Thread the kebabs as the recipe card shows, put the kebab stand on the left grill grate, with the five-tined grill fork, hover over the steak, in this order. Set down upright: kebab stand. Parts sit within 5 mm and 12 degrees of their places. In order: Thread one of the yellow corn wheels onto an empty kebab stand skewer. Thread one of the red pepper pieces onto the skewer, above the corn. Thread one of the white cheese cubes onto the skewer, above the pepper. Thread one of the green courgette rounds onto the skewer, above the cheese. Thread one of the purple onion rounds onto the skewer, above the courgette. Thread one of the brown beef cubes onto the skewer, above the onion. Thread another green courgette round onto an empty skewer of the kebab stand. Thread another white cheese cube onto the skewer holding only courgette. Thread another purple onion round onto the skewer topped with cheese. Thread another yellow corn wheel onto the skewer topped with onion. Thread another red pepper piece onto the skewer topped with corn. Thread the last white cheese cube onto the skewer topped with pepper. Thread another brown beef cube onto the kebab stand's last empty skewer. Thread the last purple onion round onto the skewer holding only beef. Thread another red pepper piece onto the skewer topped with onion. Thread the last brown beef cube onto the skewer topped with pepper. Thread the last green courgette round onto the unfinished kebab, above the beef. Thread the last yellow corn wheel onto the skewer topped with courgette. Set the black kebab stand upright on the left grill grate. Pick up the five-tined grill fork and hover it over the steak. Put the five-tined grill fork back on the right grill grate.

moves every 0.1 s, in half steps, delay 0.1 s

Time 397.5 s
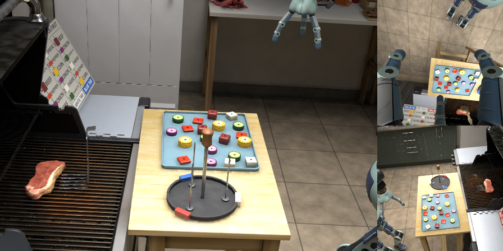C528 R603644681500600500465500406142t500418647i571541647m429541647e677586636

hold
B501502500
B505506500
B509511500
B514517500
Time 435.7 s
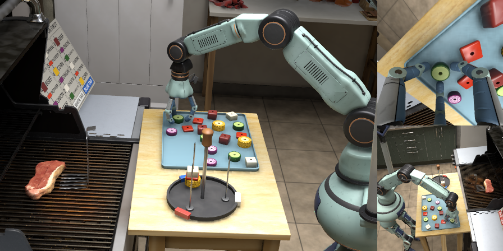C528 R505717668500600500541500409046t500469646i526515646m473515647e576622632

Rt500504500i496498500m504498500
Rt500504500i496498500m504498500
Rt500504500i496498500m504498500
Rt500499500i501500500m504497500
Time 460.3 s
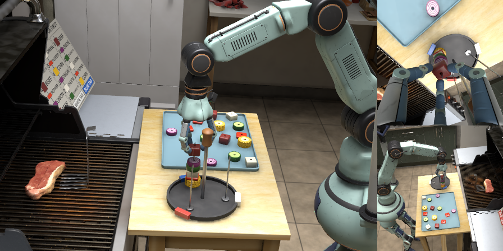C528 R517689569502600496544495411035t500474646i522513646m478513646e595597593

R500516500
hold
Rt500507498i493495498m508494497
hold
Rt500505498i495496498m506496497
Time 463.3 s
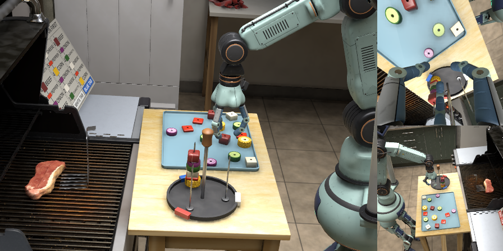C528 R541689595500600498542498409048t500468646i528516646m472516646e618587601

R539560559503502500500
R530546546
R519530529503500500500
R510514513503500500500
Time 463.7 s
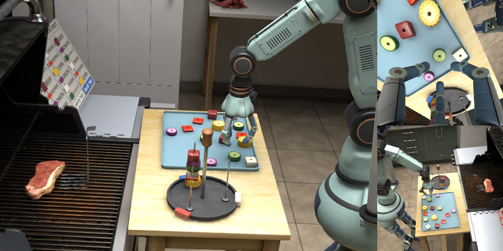C528 R549702607500600499541499409049t500468646i528516646m472516646e618587603

hold
hold
hold
hold
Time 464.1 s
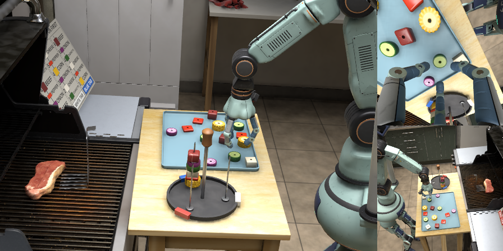C528 R551704609500600500541500409049t500468646i528516646m472516646e618587604

R499512501
R500528503
R500544503
R500552503
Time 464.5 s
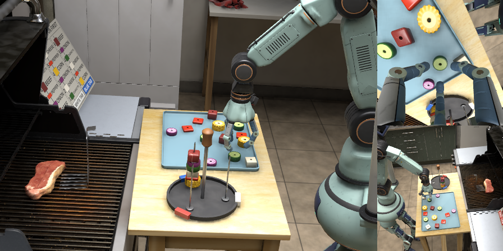C528 R550708609500600500541500409049t500468646i528516646m472516646e616588604

R501546501
R501530499
R500514500
R500506500
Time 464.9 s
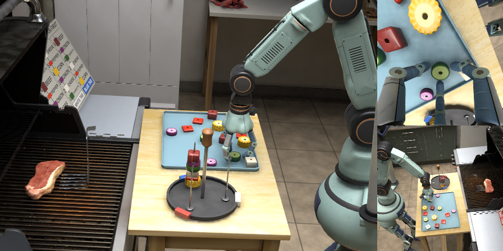C528 R551717609500600500541500409049t500468646i528516646m472516646e609590605

hold
hold
Rt500504500i496498500m504498500
hold
Rt500504500m504498500
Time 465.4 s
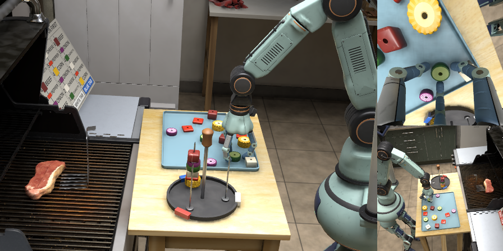C528 R550717609500600500541500409045t500470646i527516646m473515646e609591605

Rt500504500i496498500m504498500
Rt500504500i497498500m504498500
Rt500504500i497497500m504498500
Rt500499500i500499500m501500500
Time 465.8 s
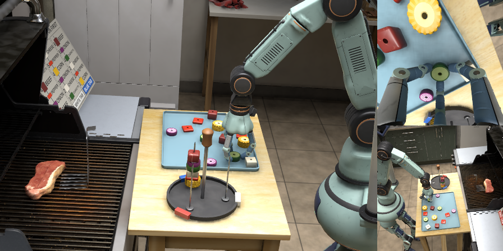C528 R550717609500600500541500409037t500474646i523514646m477513647e609591605

Rt500502499i496497498m504497498
Rt500506497i491495496m508495496
Rt500508497i490495496m509494496
R500496500m508495497
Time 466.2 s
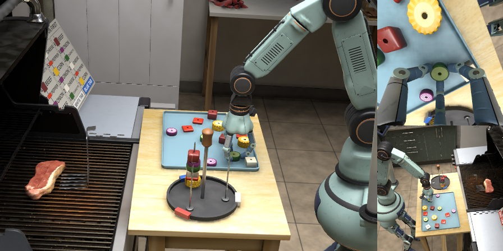C528 R550717609500600500541500409034t500474646i522512646m479512646e609591605

R500486500i492496497
R500472500
R499448496
R497428489
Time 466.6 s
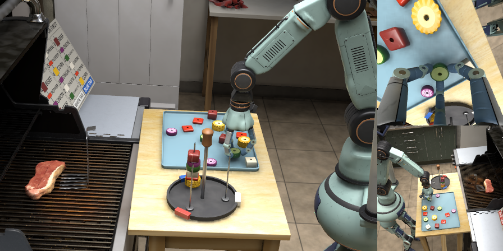C528 R551713609500600500541500409033t500475646i521513646m479512646e611590604

R494422470
R490426449500498500500
R486436430501498501500
R484444419
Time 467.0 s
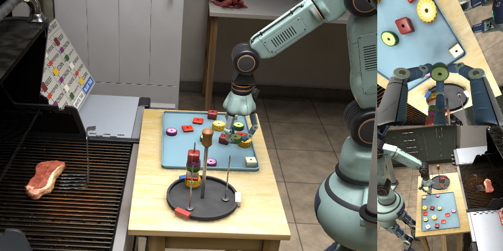C528 R549696601499600501542501409033t500475646i521513646m479512646e622586602

R483450415499498501500
R483452415
R484452413499498501500
R484452413499498501500
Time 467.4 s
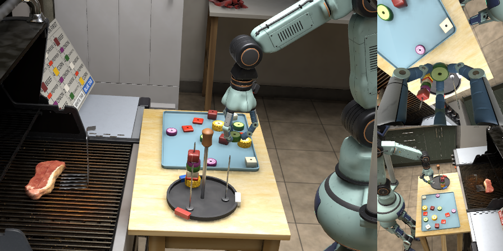C528 R546684582498600501543502410033t500475646i521513646m479512646e624586600

R483452415499498501500
R484450416499498501500
R485454423
R486460430499498501500
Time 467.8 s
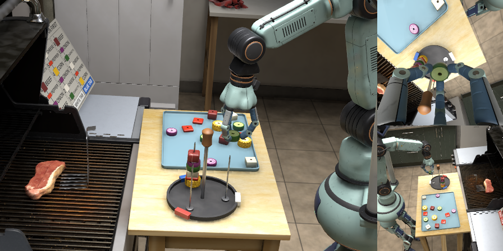C528 R542673564497600502544503410033t500475646i521513646m479512646e621586598

R489472447
R494482467
R498490486
Ri493495497m508495497
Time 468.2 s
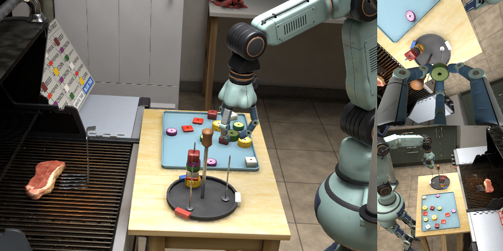C528 R541667554496600501544503410033t500475646i521513646m479512646e618587594

hold
R500502500499500501500
hold
R500500500
